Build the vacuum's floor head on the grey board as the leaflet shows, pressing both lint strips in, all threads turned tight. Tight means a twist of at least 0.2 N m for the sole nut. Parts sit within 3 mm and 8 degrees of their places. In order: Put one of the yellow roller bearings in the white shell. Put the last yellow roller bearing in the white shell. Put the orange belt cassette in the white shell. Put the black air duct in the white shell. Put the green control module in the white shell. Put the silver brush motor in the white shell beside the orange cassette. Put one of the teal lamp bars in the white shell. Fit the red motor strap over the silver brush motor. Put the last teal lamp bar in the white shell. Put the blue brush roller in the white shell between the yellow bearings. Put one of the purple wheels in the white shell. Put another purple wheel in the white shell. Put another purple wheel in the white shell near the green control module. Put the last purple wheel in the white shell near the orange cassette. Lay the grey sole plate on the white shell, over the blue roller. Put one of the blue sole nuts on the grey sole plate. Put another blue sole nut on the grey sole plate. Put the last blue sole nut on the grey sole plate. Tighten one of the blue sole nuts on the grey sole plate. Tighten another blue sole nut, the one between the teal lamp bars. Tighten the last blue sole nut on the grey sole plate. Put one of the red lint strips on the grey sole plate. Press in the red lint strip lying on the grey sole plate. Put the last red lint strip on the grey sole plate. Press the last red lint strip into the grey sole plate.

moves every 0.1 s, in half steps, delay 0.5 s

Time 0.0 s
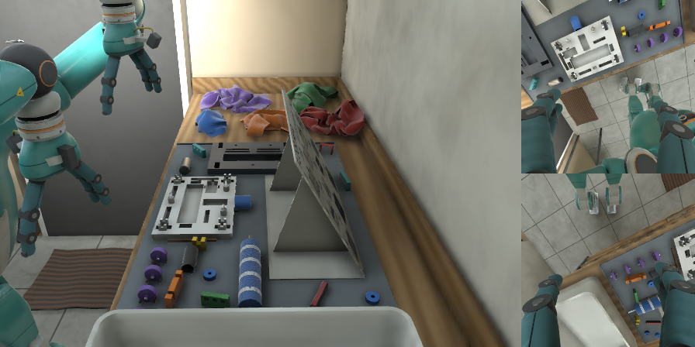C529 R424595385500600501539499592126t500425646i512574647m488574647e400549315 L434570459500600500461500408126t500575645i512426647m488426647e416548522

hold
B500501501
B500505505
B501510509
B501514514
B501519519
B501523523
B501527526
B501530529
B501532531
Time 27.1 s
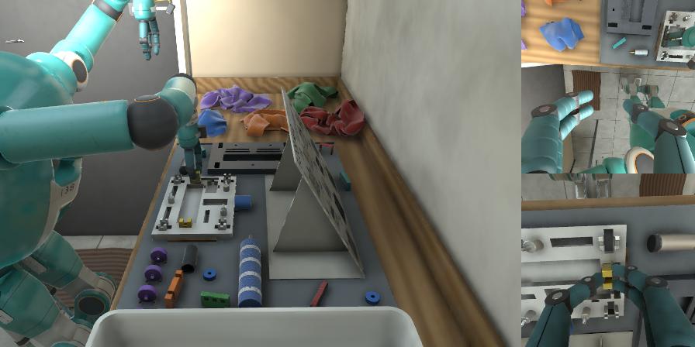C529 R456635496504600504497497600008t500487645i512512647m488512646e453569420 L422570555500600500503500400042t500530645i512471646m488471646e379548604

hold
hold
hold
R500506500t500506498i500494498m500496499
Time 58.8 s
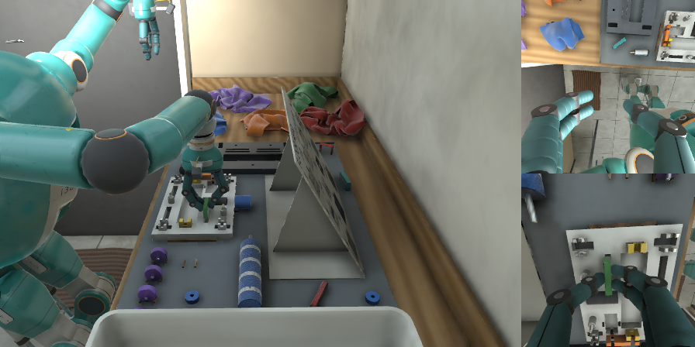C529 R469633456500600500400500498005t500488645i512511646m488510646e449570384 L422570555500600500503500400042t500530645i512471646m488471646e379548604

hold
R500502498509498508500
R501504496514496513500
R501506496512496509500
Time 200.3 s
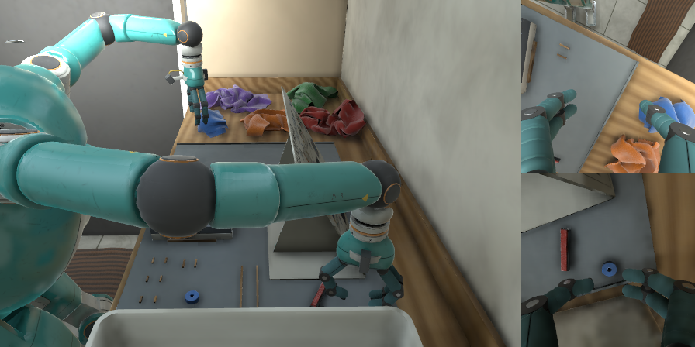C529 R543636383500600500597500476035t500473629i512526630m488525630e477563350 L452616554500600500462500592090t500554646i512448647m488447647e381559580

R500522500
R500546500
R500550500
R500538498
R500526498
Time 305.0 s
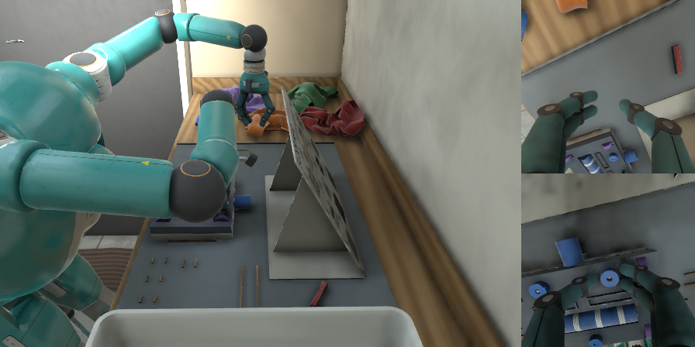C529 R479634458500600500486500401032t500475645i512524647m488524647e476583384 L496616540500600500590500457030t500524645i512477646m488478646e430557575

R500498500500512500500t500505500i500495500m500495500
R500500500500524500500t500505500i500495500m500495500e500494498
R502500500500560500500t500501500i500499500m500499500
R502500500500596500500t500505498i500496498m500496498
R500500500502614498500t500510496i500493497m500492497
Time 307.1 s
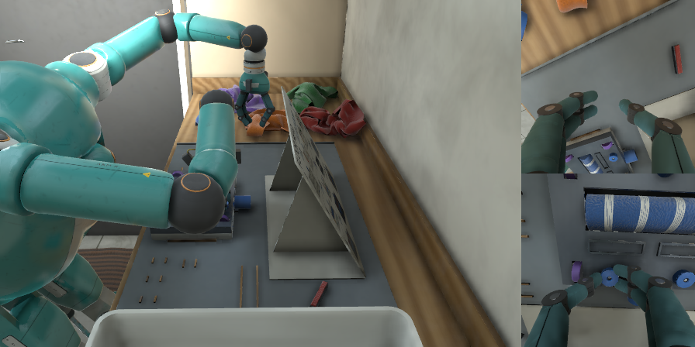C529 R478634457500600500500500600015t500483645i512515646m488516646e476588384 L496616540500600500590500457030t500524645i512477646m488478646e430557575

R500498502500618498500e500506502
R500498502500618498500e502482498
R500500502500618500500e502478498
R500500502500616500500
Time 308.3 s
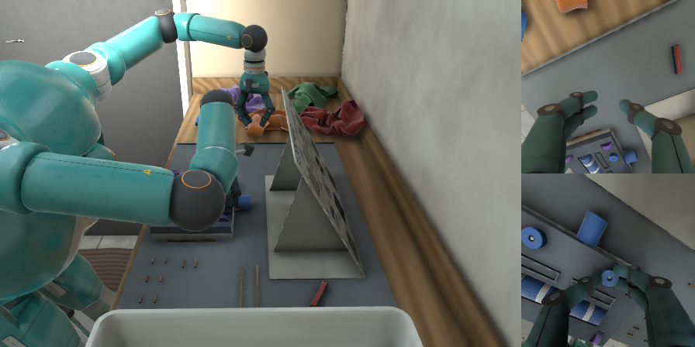C529 R478634458500600500547500412015t500484645i512515646m488516646e476587384 L496616540500600500590500457030t500524645i512477646m488478646e430556575

hold
R498498500
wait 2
Rt500506498i500496499m500495499
R498496500500498500500t500499500i500499500m500499500
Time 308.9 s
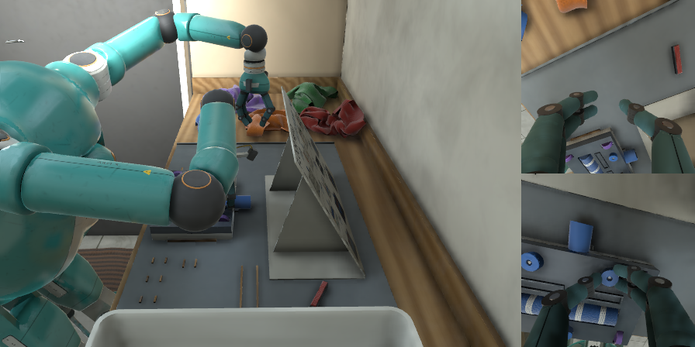C529 R478634458500600500528500404015t500484645i512515646m488516646e476587384 L496616540500600500590500457030t500524645i512477646m488478646e430557575

R498494500500492500500t500498500i500501500m500501500
R498494500500478500500t500498500i500503500m500503500
R498496500500442500500t500497499i500504499m500504499
R498498500500404500500t500495500i500505500m500506500
R498498500500386500500i500505500
R500498498500382502500i500503500m500503500
R500500498500382502500
R500502498500384500500t500499500e501488496
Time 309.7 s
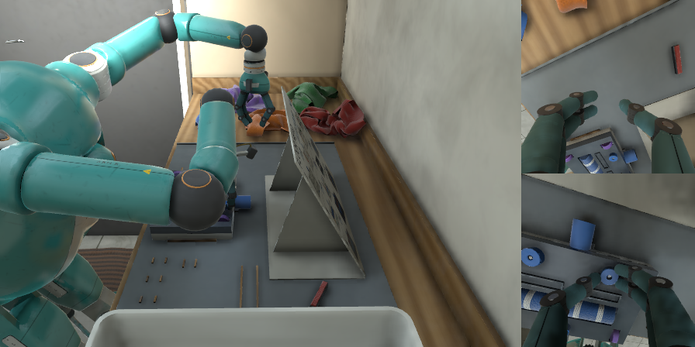C529 R478633458500600500536500407020t500481645i512518647m488518647e476586384 L496616540500600500590500457030t500524645i512477646m488478646e430557575

R500500498500382500500
R500500498500382502500
R500500498500382502500
R502500498500384500500
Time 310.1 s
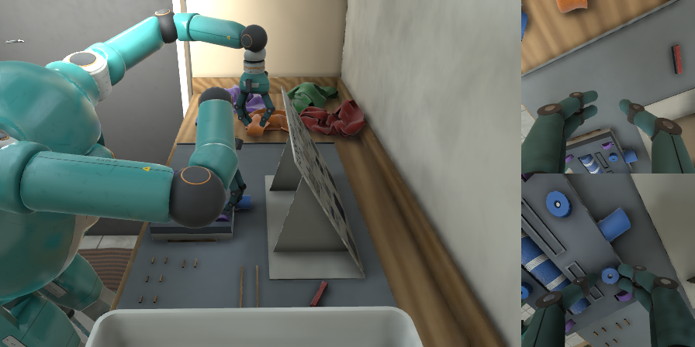C529 R478632458500600500592500461029t500477645i512523647m488523647e476585384 L496616540500600500590500457030t500524645i512477646m488478646e430557575

R502500498500382500500
R502500498500382500500
R502500498500382502500e500488498
R502500500498382502500
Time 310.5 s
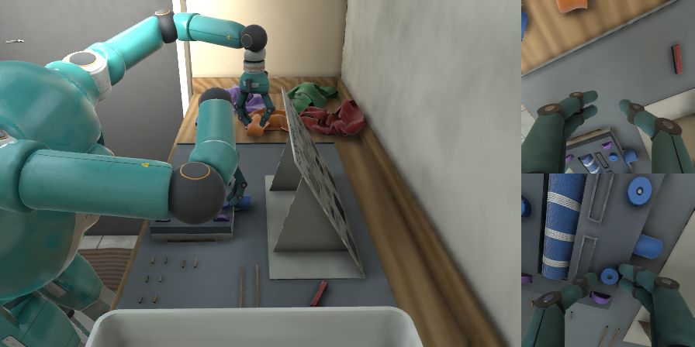C529 R478633458500600500588500547030t500476645i512523646m488523647e476583383 L496616540500600500590500457030t500524645i512477646m488478646e430557575

R502500502500382500500
R500500502500382500500
R502500500500382500500
R502500500500382500500
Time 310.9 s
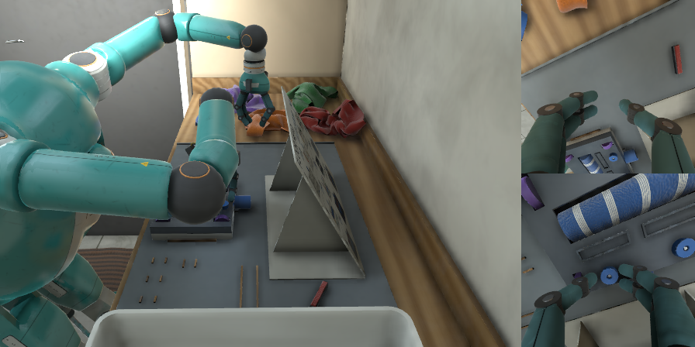C529 R478633457500600500520500598030t500476645i512523646m488523647e476582383 L496616540500600500590500457030t500524645i512477646m488478646e430557575

R502500500500382502500
R500500502498382502500e502490502
R500500502500382500500
R500500502500382500500
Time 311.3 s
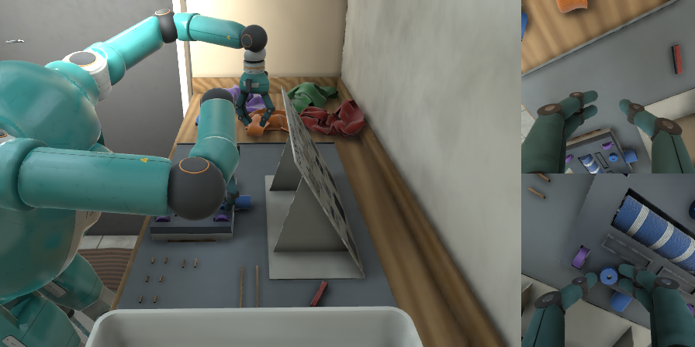C529 R479633457500600500436500577030t500476645i512523646m488523647e476581383 L496616540500600500590500457030t500524645i512477646m488478646e430556575

R500500502500382500500
R500502502500382500500
R498504502500382500500
R498504502500390502500e500494500
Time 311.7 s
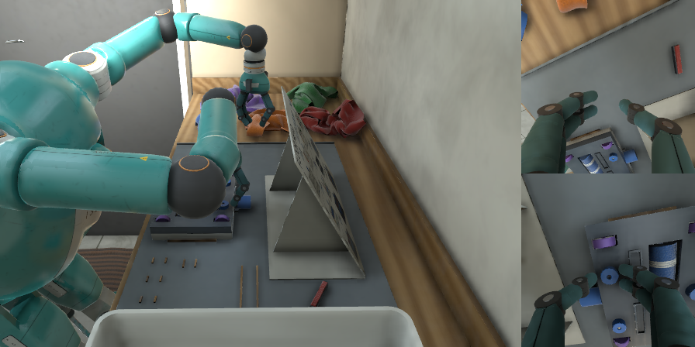C529 R479633458500600500400500499030t500476645i512523646m488523647e476580383 L496616540500600500590500457030t500524645i512477646m488478646e430557575

R498502502500432502500
R500500500500476500500
hold
hold
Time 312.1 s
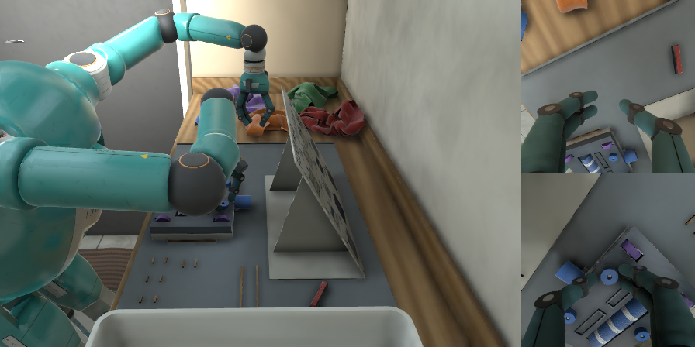C529 R479633458500600500438500421030t500476645i512523646m488523647e476579383 L496616540500600500590500457030t500524645i512477646m488478646e430557575

hold
hold
hold
hold
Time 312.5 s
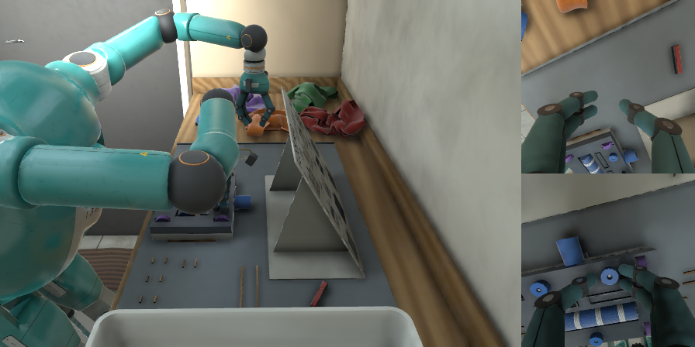C529 R478633458500600500486500401030t500476645i512523646m488523647e476578384 L496616540500600500590500457030t500524645i512477646m488478646e430556575

R502502500
hold
R500500500
hold
Rt500505500i500496500m500495500
hold
R502500500500502500500i500496500m500495500
R502500500500504500500t500505500i500496500m500495500
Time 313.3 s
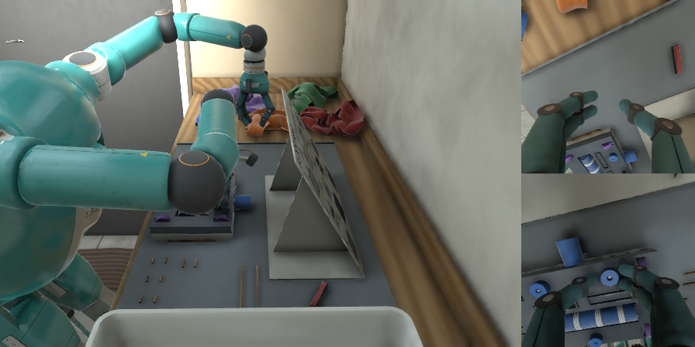C529 R478634458500600500486500401030t500476645i512523646m488523646e476579384 L496616540500600500590500457030t500524645i512477646m488478646e430556575

R500500500500508500500i500496500m500495500
R500500500500514500500t500502500i500496500m500500499
R500500500500542500500i500499500m500498499
R500500500500582498500t500506498i500497499m500494498
R500500500500608498500t500511496i500494498m500490497
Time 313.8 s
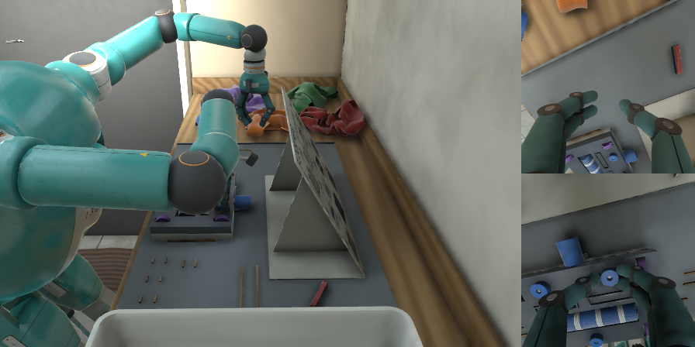C529 R479634458500600500485500401021t500481645i512519646m488519647e476579384 L496616540500600500590500457030t500524645i512477646m488478646e430556575

R500502500500614500500t500513495i500491497m500489497e500500500
R500500498500616500500
R500500498500618500500t500512495i500491497m500489497
R500500498500616500500
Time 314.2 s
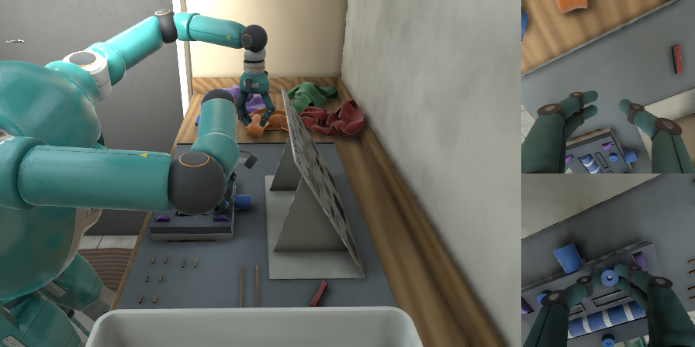C529 R479633458500600500461500408019t500482646i512517647m488519647e476579383 L496616540500600500590500457030t500524645i512477646m488478646e430556575

R500500500500616498500
R500500500500618498500e500502498
R500500500500618498500
R500500500500618500500
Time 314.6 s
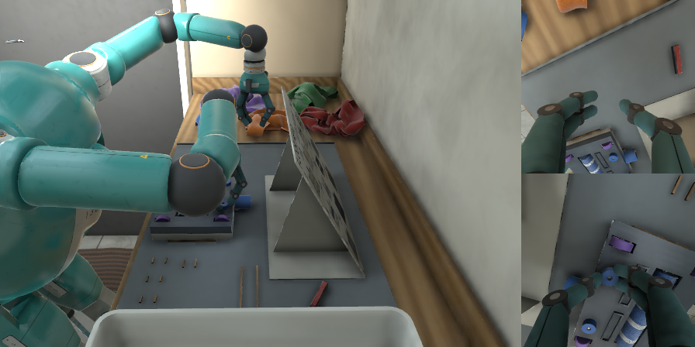C529 R479634458500600500405500470015t500484645i512515646m488516646e476579383 L496616540500600500590500457030t500524645i512477646m488478646e430556575

R500500500500618500500
R500500500500618498500e500502500
R500500502500618498500
R500500502500618498500
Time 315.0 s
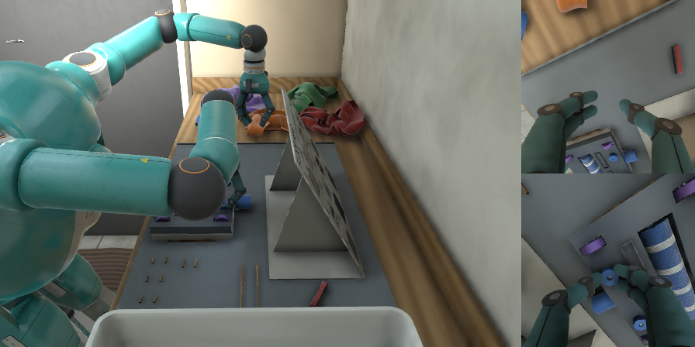C529 R479634457500600500416500555015t500484645i512515646m488516647e476581383 L496616539500600500590500457030t500524645i512477646m488478646e430557575

R500500502500618498500
R500500502500616498500e500504500
R500500502500616500500
R500500502500618500500
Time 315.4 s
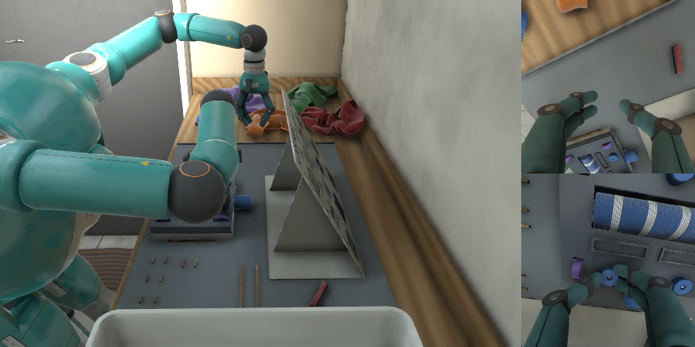C529 R478634457500600500489500599015t500484645i512515646m488516647e476582383 L496616540500600500590500457030t500524645i512477646m488478646e430557575

R500500502500618498500
R502500502500618498500e498504500
R502500502502618498500
R502500502500618500500
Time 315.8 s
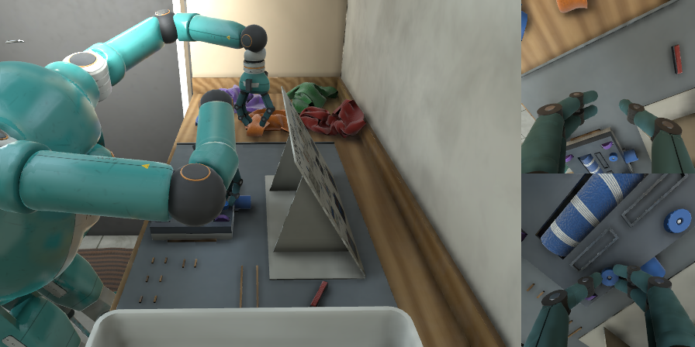C529 R478634457500600500570500572015t500483645i512515646m488516647e476584383 L496616540500600500590500457030t500524645i512477646m488478646e430557575

R502500502500616500500
R502500502500618498500e500508502
R502500500500618498500
R502500500500590500500
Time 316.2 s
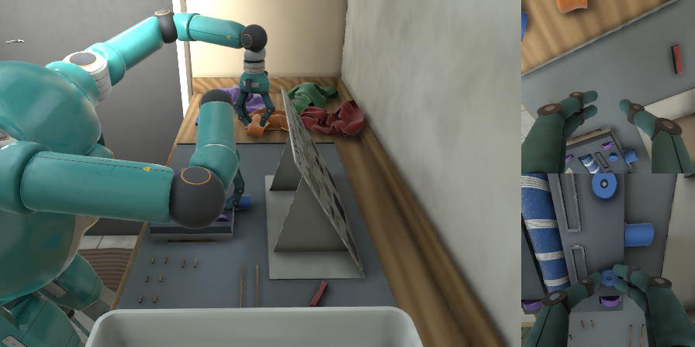C529 R478634458500600500600500490015t500483645i512515646m488516647e476585384 L496616540500600500590500457030t500524645i512477646m488478646e430557575

R500500500500542500500
R500500500500512500500
hold
hold
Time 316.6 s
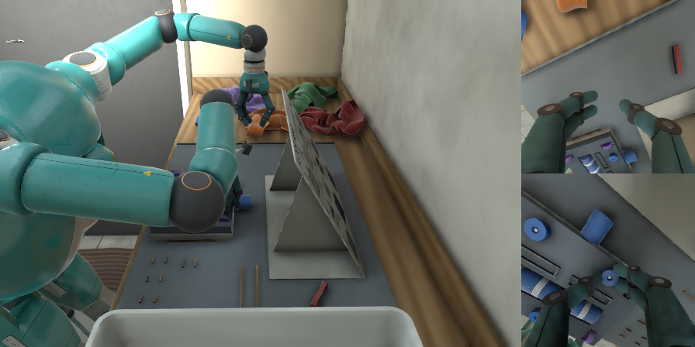C529 R478634458500600500555500417015t500484645i512515646m488516647e476587385 L496616540500600500590500457030t500524645i512477646m488478646e430557575

Rt500506498i500496499m500495499
R500498500500498500500t500499500i500499500m500499500
R500498500500492500500t500498500i500501500m500501500
R500498500500478500500t500498500i500503500m500503500
